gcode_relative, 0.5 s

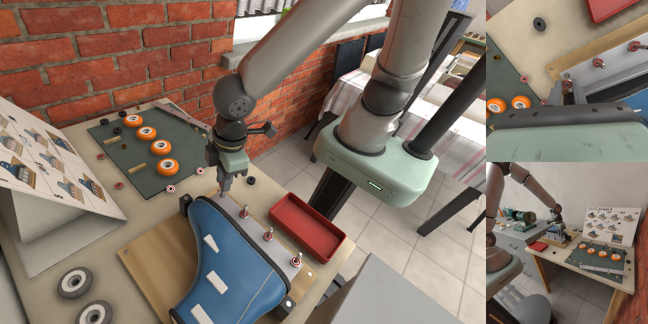R 485 -146 100, 0 0 -100, 37 93 0, 20. Base. Camera 761 102 526, -59 -43 -69, -69 71 14

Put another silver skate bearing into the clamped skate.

G91 G1 X0.2 Y-0.1 Z4.2 A0.0 B0.0 C0.0 S35.3
